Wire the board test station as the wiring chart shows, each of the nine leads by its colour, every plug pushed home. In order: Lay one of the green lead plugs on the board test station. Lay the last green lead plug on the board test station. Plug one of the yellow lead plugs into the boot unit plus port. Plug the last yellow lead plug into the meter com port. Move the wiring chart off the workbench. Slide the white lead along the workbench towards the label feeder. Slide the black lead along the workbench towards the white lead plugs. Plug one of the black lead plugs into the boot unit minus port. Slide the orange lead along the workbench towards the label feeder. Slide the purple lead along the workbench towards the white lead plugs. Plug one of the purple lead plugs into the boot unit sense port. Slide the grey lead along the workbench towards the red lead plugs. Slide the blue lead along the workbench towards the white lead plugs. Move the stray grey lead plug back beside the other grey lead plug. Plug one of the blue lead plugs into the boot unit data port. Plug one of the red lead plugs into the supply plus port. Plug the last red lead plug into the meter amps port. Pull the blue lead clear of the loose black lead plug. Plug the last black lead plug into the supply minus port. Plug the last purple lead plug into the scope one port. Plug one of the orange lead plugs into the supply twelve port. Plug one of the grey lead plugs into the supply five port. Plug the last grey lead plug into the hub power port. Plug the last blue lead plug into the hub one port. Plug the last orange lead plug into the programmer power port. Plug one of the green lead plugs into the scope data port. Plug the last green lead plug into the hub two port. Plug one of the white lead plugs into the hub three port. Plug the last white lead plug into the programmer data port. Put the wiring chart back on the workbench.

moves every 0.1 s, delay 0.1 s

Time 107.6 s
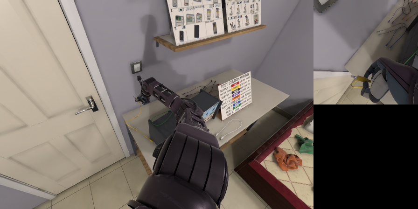C544 R468637399423564494549564558001t510528590i516545591m506538552r492537547l482535543e529593332 E435544

B475492523
B462487536
B451484546
B445481552
B443480553
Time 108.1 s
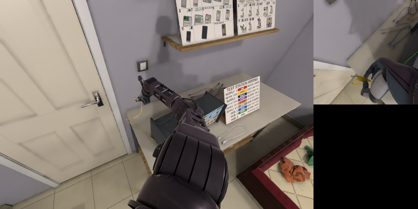C544 R470637399424564494550564558001t510528590i516545591m506538552r492537547l482535543e533593332 E435544

B445480552
B449482548
B457485541
B469490530
B482494517
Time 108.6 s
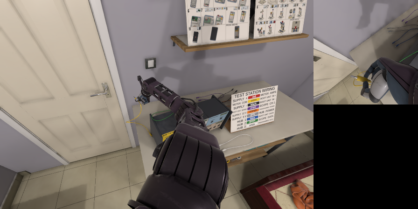C544 R468637399423564494549564558001t510528590i516545591m506538552r492537547l482535543e530593332 E435544

hold
hold
hold
hold
hold
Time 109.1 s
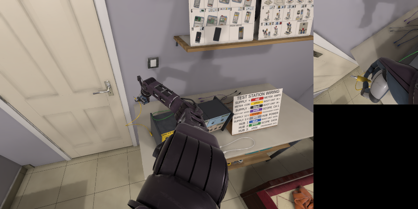C544 R469637399424564494550564558001t510528590i516545591m506538552r492537547l482535543e532593332 E435544

hold
hold
hold
hold
hold
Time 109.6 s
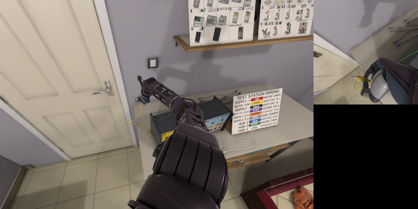C544 R469637399424564494550564558001t510528590i516545591m506538552r492537547l482535543e531593332 E435544

hold
hold
hold
hold
R504506478499502501500
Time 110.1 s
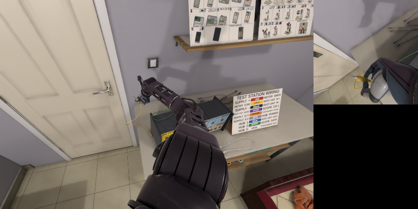C544 R469637399424564494550564558001t510528590i516545591m506538552r492537547l482535543e531593332 E435544

R509512457497504502500
R513516444496506503500t503510496i502491494
R514515443496506503500t503512494i502489492
R513516444495507503500t503514494i503487491
R512516445495507504500t504515492i503486489
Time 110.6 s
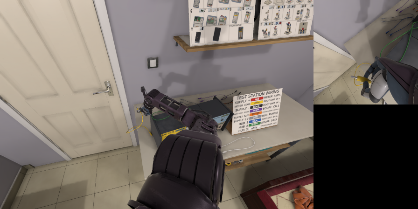C544 R474644376421561498552569550000t509528590i516545591m506538552r492537547l482535543e547601319 E435544

R511517445495507504500t505516492i503485488
R512517444495507504500t506517491i504483486
R513517445495508504500
R514518446495508505500
R516521447495508505500t508516493e519508449
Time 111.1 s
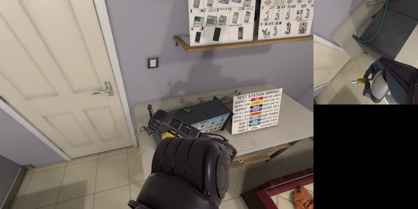C544 R480651352417556504553576538000t506530588i516543591m506538552r492537547l482535543e556608301 E435544

R518523448495508505500t508514494i503486488
R521526452495508505500t509512496i503488490
R525529457495508505500t508507499i502492494
R530534466496508505500t507505500i501493495
R534537477496508505500e512489469
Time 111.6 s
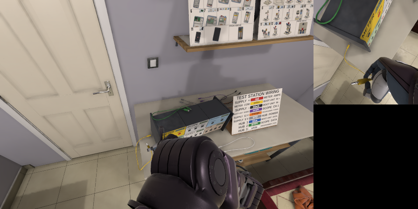C544 R491663329413549511550583525000t506529589i516544591m506538552r492537547l482535543e564610275 E435544

R536540492496508505500t507507498e511489488
R537540505497507505500e509491506
R537540514497507504500t505510496i500492494e507494519
R536539518497507504500t505512494i501490492
R532539520497507504500t505514493i501488490
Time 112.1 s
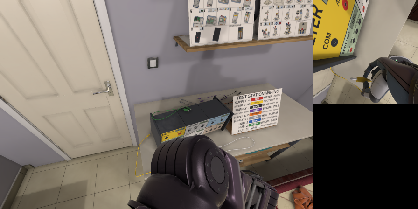C544 R510685330411541520544589512000t509528590i516544591m506538552r492537547l482535543e569605273 E435544

R527539522498506503500t505516492i503485488
R515534521499504501500t506517491i504484486
R503528518500503500500t506518491i504483485
R497516511
hold
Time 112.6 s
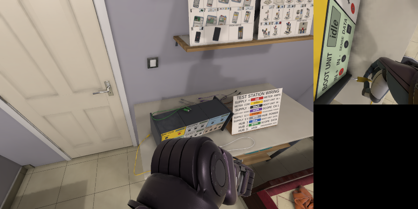C544 R517700339411538526541591508000t508529589i516544591m506538552r492537547l482535543e561611283 E435544

R499501499t506515494i503485487
Rt506509497i502489491
Rt506506499i501492494
hold
R496499502
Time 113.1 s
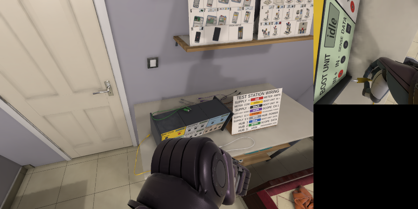C544 R517700340411539526542590508000t508529590i518544591m506538552r492537547l482535543e560612283 E435544

R493500507i500493495
R491500511
R490500512
R491500509t504508497i502491493
hold
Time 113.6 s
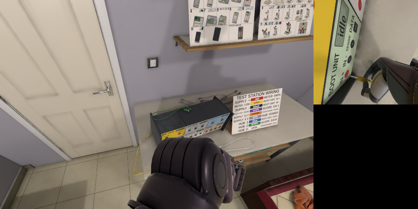C544 R514700344411539526542590508001t509528591i516545591m506538552r492537547l482535543e558613287 E435544

hold
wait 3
R498500500
hold
R498500500
hold
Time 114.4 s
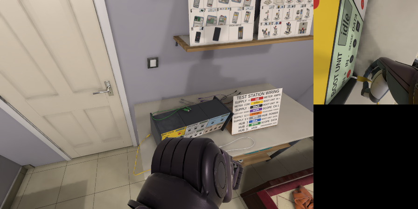C544 R513701344411539526542590508001t509528591i517544591m506538552r492537547l482535543e557613287 E435544

hold
R499501491492503497500
R498502484484507494500
R495503491481508493500
R493503503484507495500t503510496i501490493
R493502507490504497500t504512494i502488491
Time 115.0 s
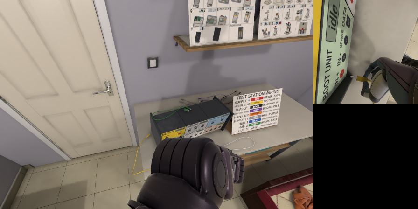C544 R513702341416548524547588491001t509528591i517544591m506538552r492537547l482535543e559610291 E435544

Rt504511495i502489492
Rt504508497i501492494
R499499499
hold
hold
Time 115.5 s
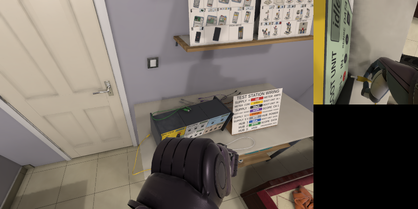C544 R512703342418552523549585481001t509528590i517544591m506538552r492537547l482535543e557610295 E435544

R498499502
R498499504
R498498506501500500500
R497498506
R497498505501499500500
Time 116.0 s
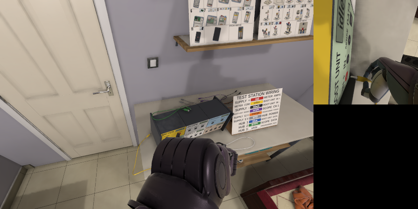C544 R511702344418552523549585481001t509528590i517544591m506538552r492537547l482535543e556610296 E435544

R497499504
R498500503
R498500503
R500499502501500500500
R502497502
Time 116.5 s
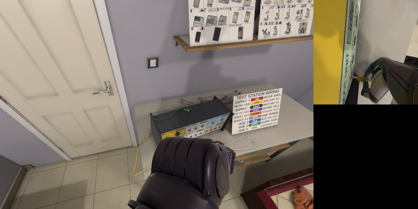C544 R511702346417552523549586483001t509528590i517544591m506538552r492537547l482535543e555611297 E435544

R503496503502499500500
R503496503502499500500t503509497i501491494
R502497503t504511495i502489492
Rt504513494i502487490
Rt505515493i503485488
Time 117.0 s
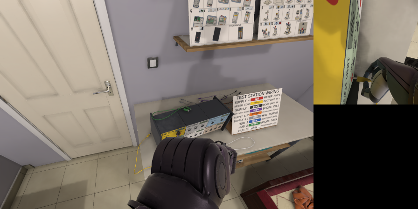C544 R512701347417551523549586485001t509528590i516545591m506538552r492537547l482535543e556610297 E435544

Rt505516492i504484486
Rt506518491i504483485
R499499502502501500500
R500498504504501501500
R500497505505501501500t506517491
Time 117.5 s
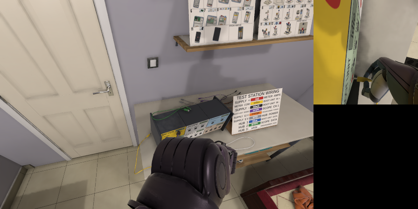C544 R512701347417551524549586485000t509529590i516545591m506538552r492537547l482535543e556610297 E435544

R500496506506502501500
R498497507508500502500
R496497508510497504500
R495498509511496504500
R495497509508497503500t506516492
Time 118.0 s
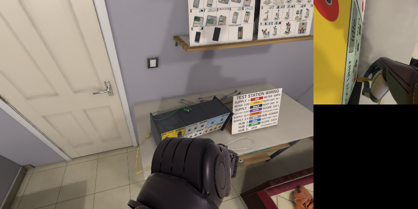C544 R513700349415545528546589495000t508529590i516545591m506538552r492537547l482535543e557611294 E435544

R495496511505499502500
R494496513503500501500
R494496513
R494496512502500500500t510517490i504483487
R499500500500500500500
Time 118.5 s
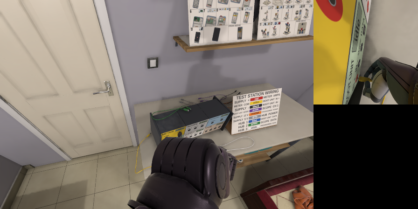C544 R512700351414542529544590502000t506530589i516546592m506538552r492537547l482535543e555613294 E435544

R499499499501500500500
hold
hold
R499499502
hold
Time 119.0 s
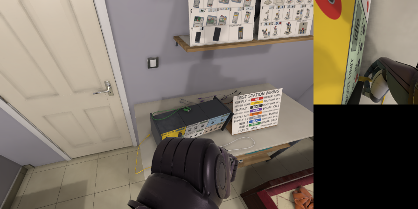C544 R512700350414541529544590502000t508530589i516546592m506538552r492537547l482535543e556612293 E435544

R499498502501500500500t505512494i502488492
R499498501t501503499i500497499
R500498500t500498500i500501500
Rt500496500i499503500
R499499499500499500500t501494501i499507499m500500501r500500501l500500501
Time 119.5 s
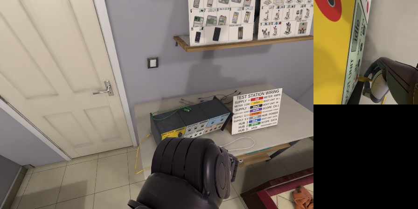C544 R513700350414541529544590503002t507528589i516548592m506538552r492537547l482535543e556612292 E435544

R500499496500497501500t504494502i499508499m500499504r500498503l500499503
R501498493500496501500t505498501i499505500m500498506r500499503
R502498492500495500500t505501500m500499506r500499504l501498504
R502498494500495500500t504502500m500500505l500500503
R501499496m500500504
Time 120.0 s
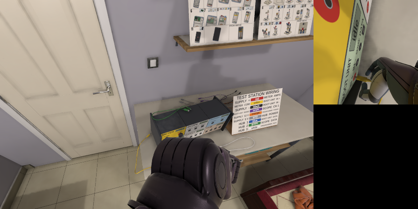C544 R513699348412541524543590505009t513524590i514555592m506536559r492535551l482533547e557612291 E435544

R499499498r500500502l500500501
Rl500500501
hold
Rt500501500i500497500r500499503l501499502
R499500498t500504500i501495500
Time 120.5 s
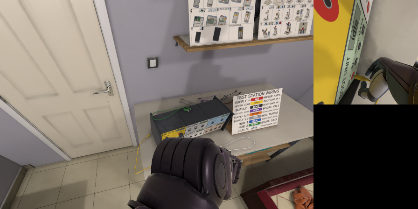C544 R514699347411540523543590506008t514525591i514555592m506536562r492535553l481534549e558612291 E435544

R499501496i501495500
R499502496i501495500
Rt500502500i500495500
Ri500495500
Rt500503500i500495500
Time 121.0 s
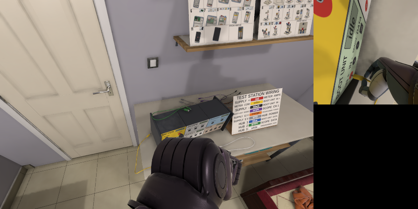C544 R514700346411540523542590506000t514529591i515547592m506536562r492534556l482533550e557612290 E435544

Rt500500499i500498499
Rt501508495i502492494m500500499r500500498l500500499
Rt502515490i503486489m500500497l500500498
Rt503519488i504483487r500500497l501500498
Ri504483486m500500497l501500498
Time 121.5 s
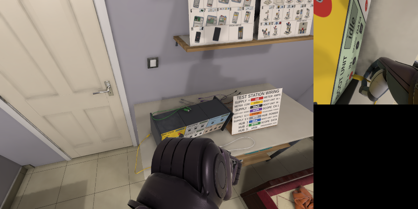C544 R514700346411540523542590506000t515529591i516546592m506536560r492534554l482533549e557612290 E435544

Rt503520488i504481486m500500497r500500498l501500498
Rr500500498l500500498
R498499500499500500500m500500497r500500498l500500498
R497499502497501499500
R497498504495502498500t503519487m500500497r500500498l500500498
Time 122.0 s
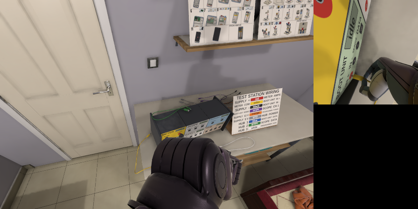C544 R514700346411540522543590505000t514529591i515546593m506536556r492534551l482533546e557612290 E435544

R496498506496502498500
R495498508
R494499509i505481484m500501499r500501498l500501499
R493498511500500500500
R492498512
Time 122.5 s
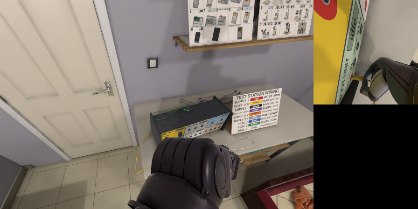C544 R513700348413544522545589499000t512530591i515547593m506537553r492534548l482533544e556611295 E435544

R493498512
R493498511
Rt506518488r499501499l500501499
hold
hold
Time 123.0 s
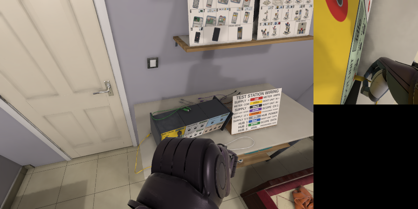C544 R513700350413544522545589499000t512530590i515547593m506537553r491535547l482535543e556611296 E435544

R496499505t504513493i503486491
R497499502t501503498i501496498
Rt500498500i500501500
Rt500496500i500504500
Rt500493500i499509499m500500501r500499501l500499501
R498499499t501490501i498511499m500499505r500500503
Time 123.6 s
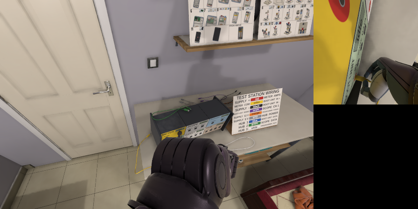C544 R513700349413544522544590499002t511528590i515549593m506537553r491535547l482535543e556611294 E435544

Rt502495501i499507499m500500505r500499503l501499504
Rt503499500i500502499m500500505r500499506
R507496494t502502500i500498500m499500505r500499504
R523490484i500498500r500500503
R534486471r500500502l500500501
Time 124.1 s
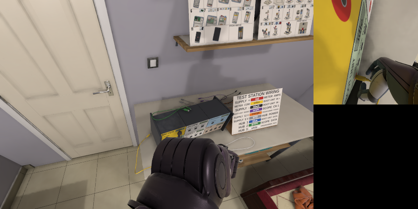C544 R513699348413544522545590499013t514522591i514557592m506537559r491534553l482533547e557610294 E435544

R535488458m500500501l500500501
R529492451r500500502l500500501
R523496447l500500501
R519498446m500500501l500500501
R518499446l500500501
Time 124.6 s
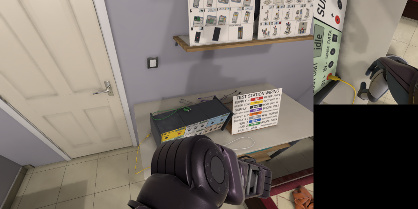C544 R529695329413544522545589500011t514523591i514556592m505536562r491534555l482533548e570603278 E435544

R514499456l500500501
R507499475
R501500492500500500500
hold
hold
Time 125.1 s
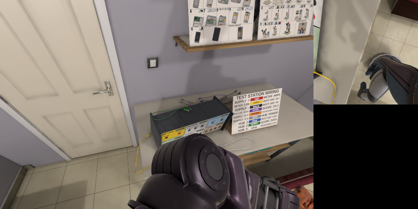C544 R535694313413544522545590500011t514523591i514556592m505536562r491534556l482533549e574599265 E435544

hold
B507501494
B521501483
B537502471
B549502461
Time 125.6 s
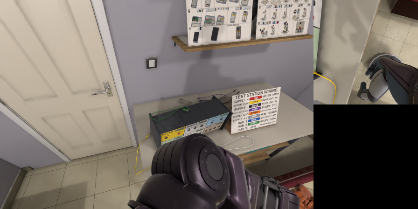C544 R533695313413543522544590500011t514523591i514556592m505536562r491534556l482533549e569600267 E435545

B556502456
B557502456
B552502459
B541502467
B527502478
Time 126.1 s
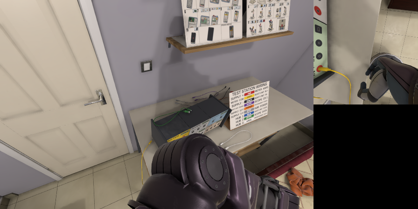C544 R535694313413544522545589499011t514523591i514556592m505536562r491534556l482533549e575599265 E435544

B512501490
B510502491
B521506483
B537511470
B548513462
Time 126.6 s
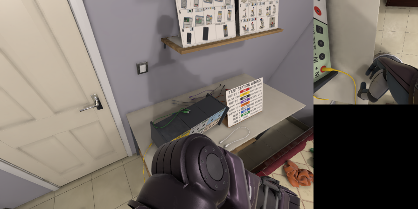C544 R533695313412543522544590499011t514523591i514556592m505536562r491534556l482533549e568599265 E435544

B555514457
B555514458
B550513461
B539510469
B525507480
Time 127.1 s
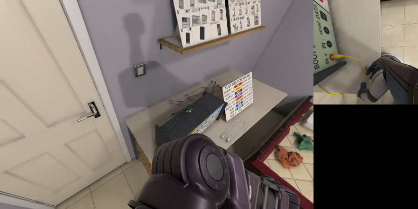C544 R535694313413544522545589499011t514523591i514556592m505536562r491534556l482533549e575599265 E435544

B512504490
B510505491
B519511482
B534518469
B544523460
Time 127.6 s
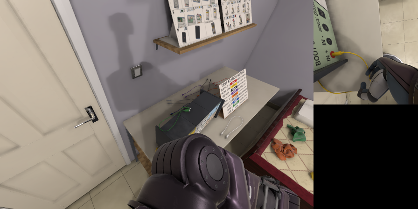C544 R533695312412543522544590499011t514523591i514556592m505536562r491534556l482533549e568599264 E435544

B550526456
B551527455
B546524459
B536519467
B523512479
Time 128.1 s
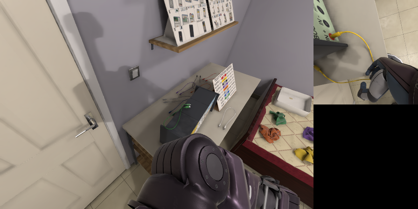C544 R535694313413544522545589500011t514523591i514556592m505536562r491534556l482533549e575599266 E435544

B509505492
hold
hold
hold
hold
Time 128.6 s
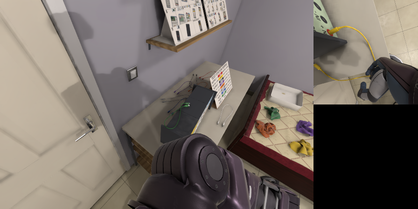C544 R535695313413543522544590499011t514523591i514556592m505536562r491534556l482533549e573599265 E435544

hold
hold
hold
R499500501500500499500
R493499507502500494500e501499506
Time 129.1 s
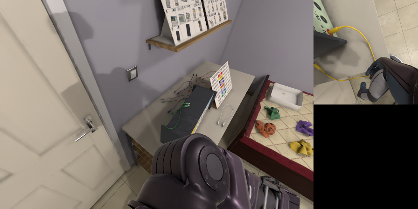C544 R535694313413544522545590499011t514523591i514556592m505536562r491534556l482533549e574599265 E435544

R486497514504501489500
R481495520506501485500
R479495524507502480500
R479495528509503475500
R479494530509504470500e455539485
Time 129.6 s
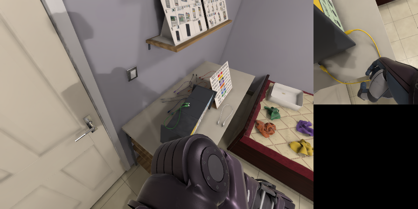C544 R528694321425560527564577506011t514523591i514556592m505536562r491534556l482533549e565608259 E435544

R478494531509505468500e451538498
R476495533508505467500e448536510
R476497533507505467500e446533520
R474501533506505467500e439530527
R473506533506505467500
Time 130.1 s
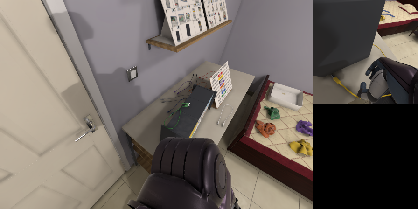C544 R520692336462583540592538508011t514523591i514556592m505536562r491534556l482533549e546622262 E435544

R478515525504504473500
R487526513502503482500
R495524503501501491500
R499513499
R500502498500500499500
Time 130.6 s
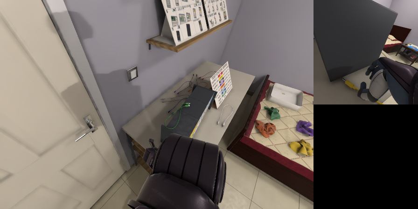C544 R514700346498588547600501503011t514523591i514556592m505536562r491534556l482533549e524629275 E435544

hold
hold
R496506511
R493511521500499500500
R493515522
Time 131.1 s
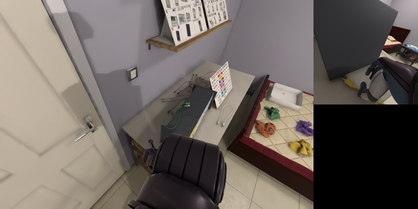C544 R513702347498588547600500503011t514523591i514556592m505536562r491534556l482533549e522629278 E435544

R495516514
R497515506
R499512501
R499507499
hold
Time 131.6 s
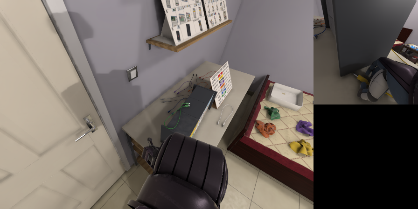C544 R512709354498588547600500504011t514523591i514556592m505536562r491534556l482533549e514628288 E435544

hold
hold
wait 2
R501499498
hold
hold
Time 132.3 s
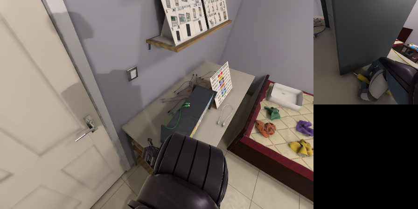C544 R512710354498588547600500504011t514523591i514556592m505536562r491534556l482533549e513628288 E435544

R500500499
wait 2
Rt501505500i501494500l501499501
hold
Rt500504500i501494500
Ri501494500
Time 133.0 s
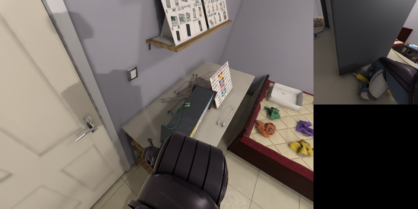C544 R512710354498588547600500504005t515527591i515551592m505536562r491534556l482532550e513628288 E435544

Rt500501500i501494500
Rt500497500i501494500
Rt501504497i501494496m500500499r500500499l500501499
Rt501513492i502489491m500500497r500500497l500500498
Rt502519489i503486488
